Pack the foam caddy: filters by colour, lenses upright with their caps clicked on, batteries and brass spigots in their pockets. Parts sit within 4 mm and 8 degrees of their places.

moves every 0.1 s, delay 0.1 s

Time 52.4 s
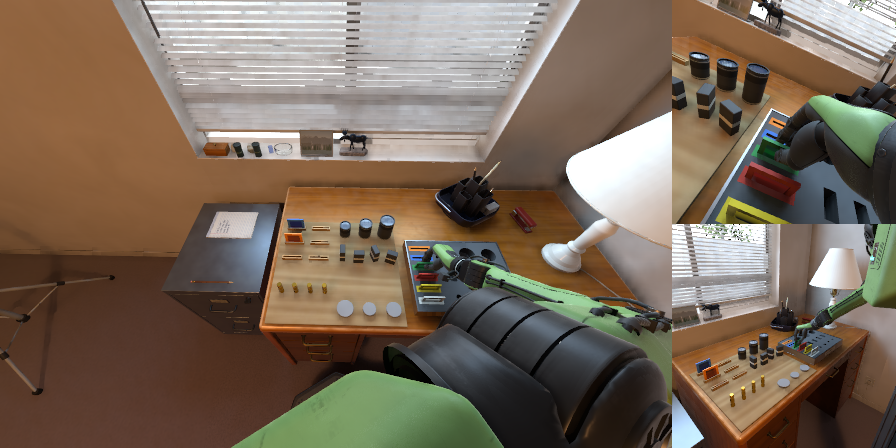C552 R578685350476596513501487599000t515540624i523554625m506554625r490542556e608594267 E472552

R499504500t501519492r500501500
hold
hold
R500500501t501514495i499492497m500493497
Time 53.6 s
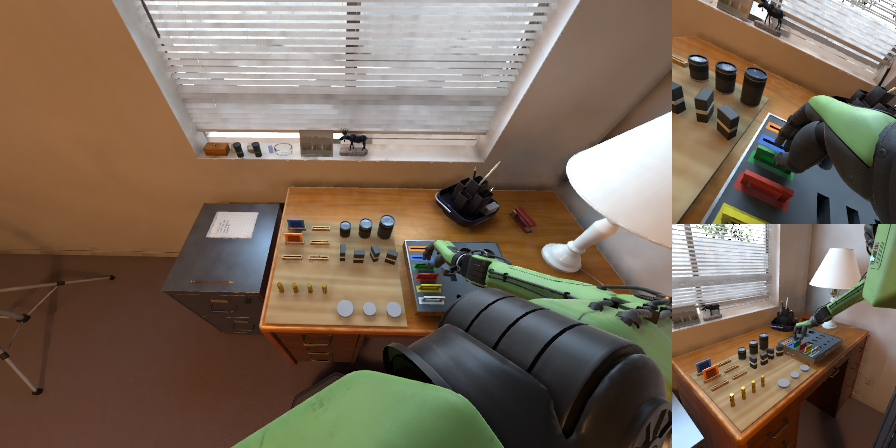C552 R579678353481598511503489599010t515535624i523560625m506560625r490542557e612584274 E472552

R505486520504512489500r500499506
R505490520505514489500m500502500r500499505
R505492520504515490500r500499504
R504493521503515490500
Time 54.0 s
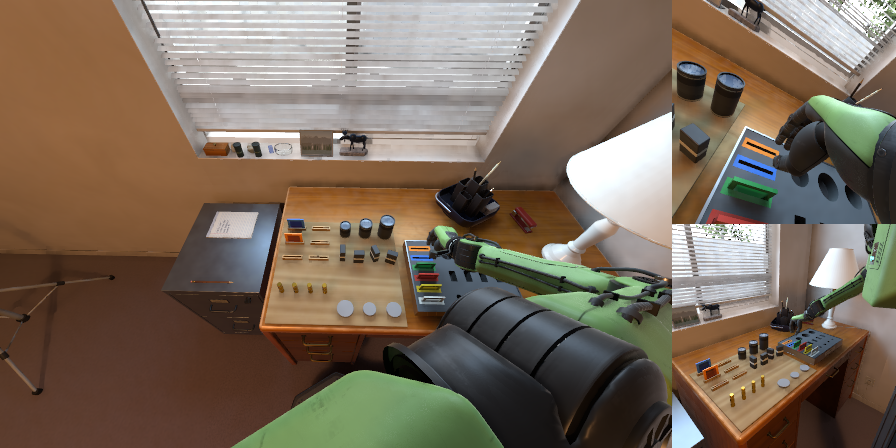C552 R582671362500598517519483597016t515531624i523562625m506563625r490540564e609590275 E472552

R504494522501515491500r500500501
R505494522499516492500
R505494522497517492500
R506494521494516494500
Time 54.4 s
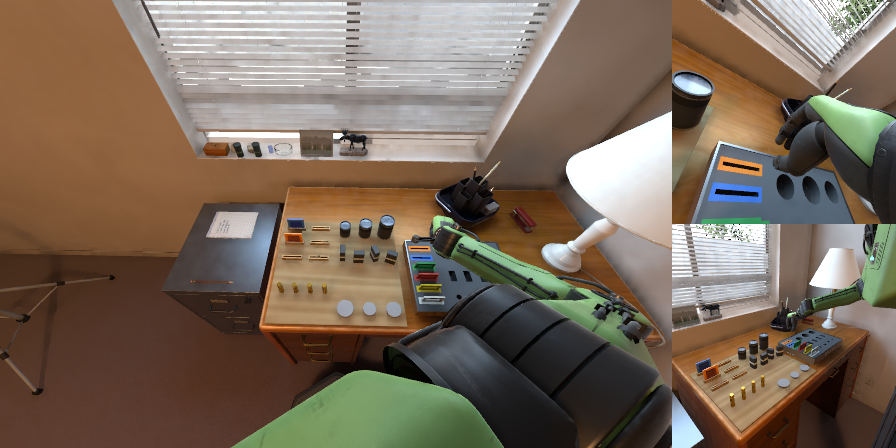C552 R584670369514598517536479591016t515531624i523562625m506563625r490540566e601600277 E472552

R506495521493516495500
R507495522492516497500
R508496522491515499500
R509500522492514501500
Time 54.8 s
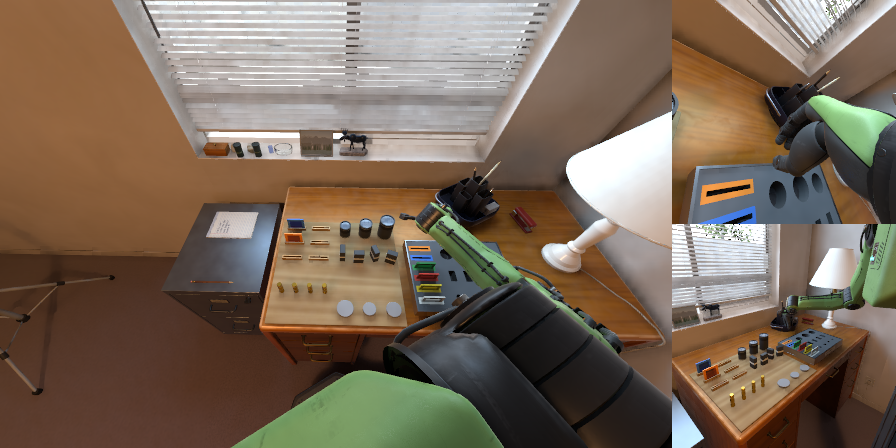C552 R587668379524597499558486580016t515531624i523562625m506563625r490540566e583611292 E472552

R508503519493511503500
R505502511496506502500
hold
hold
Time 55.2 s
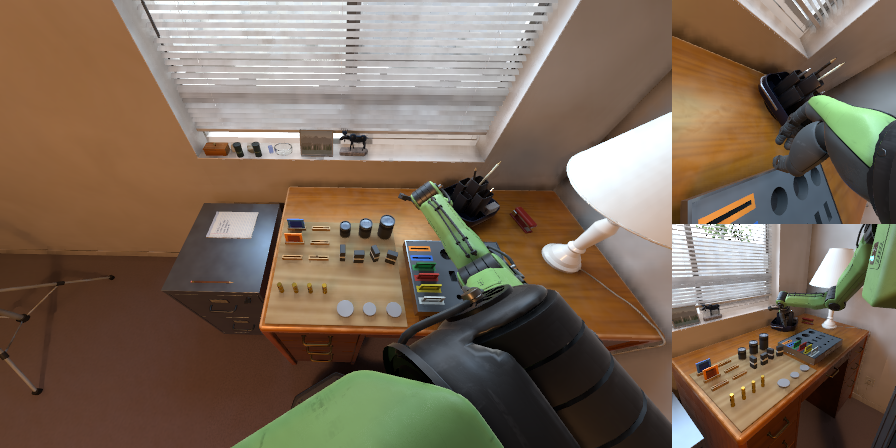C552 R590669385520597488568495573016t515531624i523562625m506563625r490540566e576611300 E472552

hold
hold
hold
B500500502
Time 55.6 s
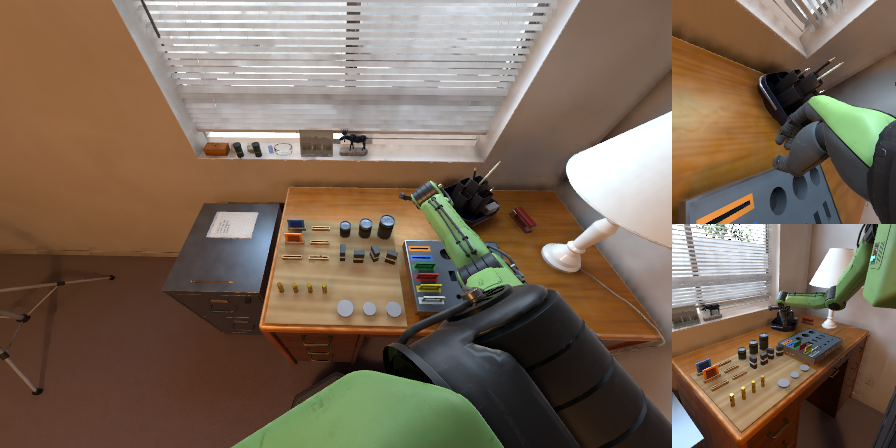C552 R590669385520597488568495573016t515531624i523562625m506563625r490540566e576611300 E472552

B500500510
B500500523
R498500500 B500500536
B500500547
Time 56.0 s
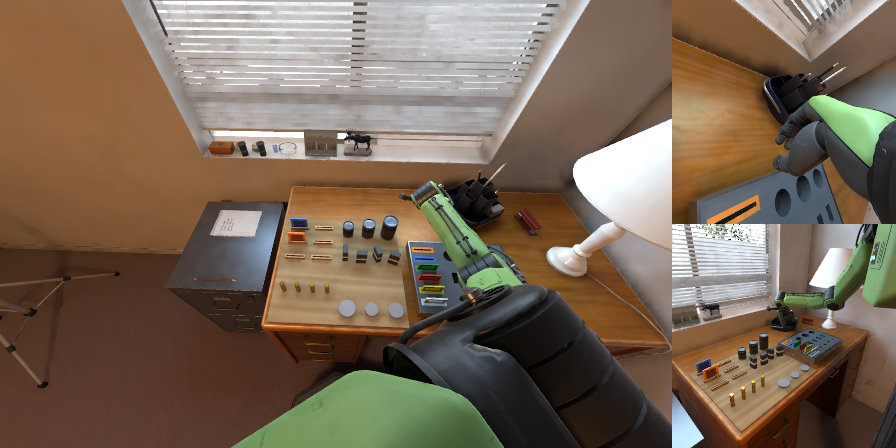C552 R590669385520597488568495573016t515531624i523562625m506563625r490540566e574611301 E472552

R498500501 B500500556
R499499501500500500500 B500500564
R499499500 B500500570
B500500575
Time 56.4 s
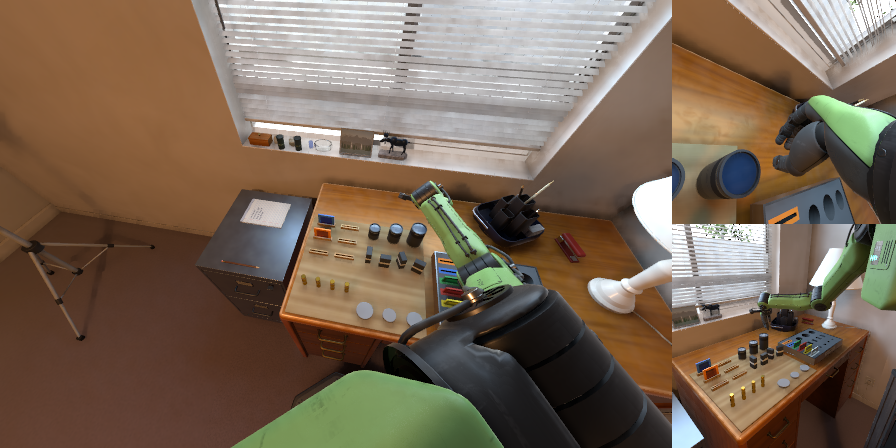C552 R589669386520597488568495573016t515531624i523562625m506563625r490540566e573611302 E472552

B500500577
B500500577
B500500576
B500500573
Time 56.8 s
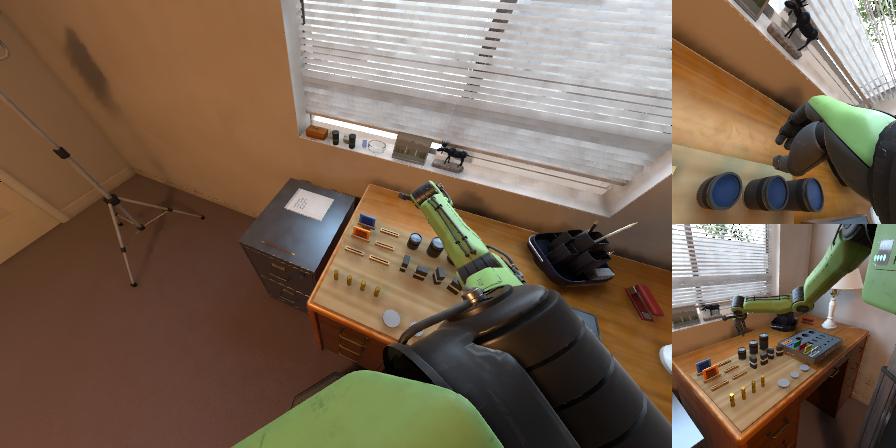C552 R589669385520597488568495573016t515531624i523562625m506563625r490540566e576611300 E472552

B500500569
B500500561
B500500552
B500500541
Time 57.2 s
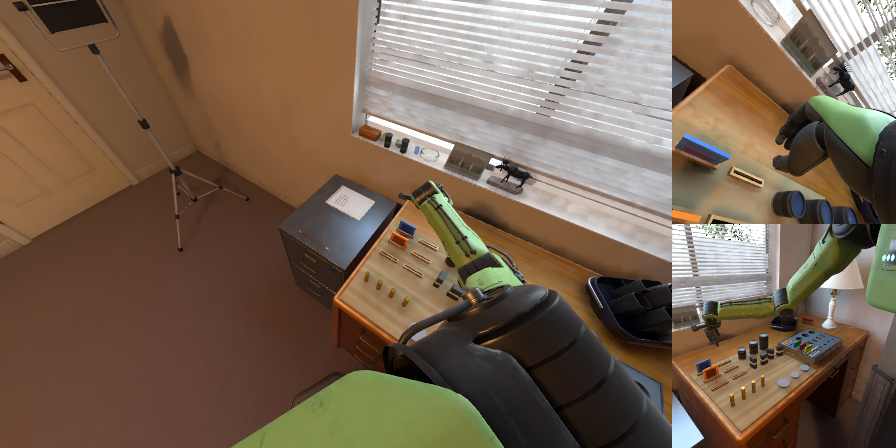C552 R589669385520597488568495573016t515531624i523562625m506563625r490540566e576611300 E472552

R501500499 B500500530
B500500518
R501500500 B500500507
R501500500
